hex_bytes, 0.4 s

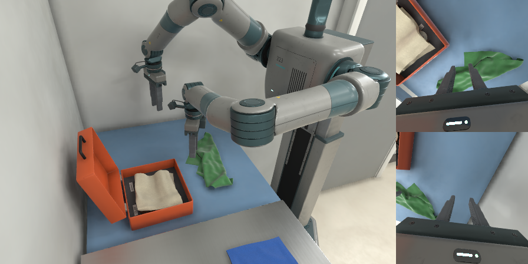R -176 581 1047, 0 100 0, -54 0 84, 44. L -7 663 824, 0 100 1, 15 -1 99, 40. Base. Camera 749, 1 57 82, 100 -2 0

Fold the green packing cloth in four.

8007FB7FE800800800A8E81377A830800800800B06800800800
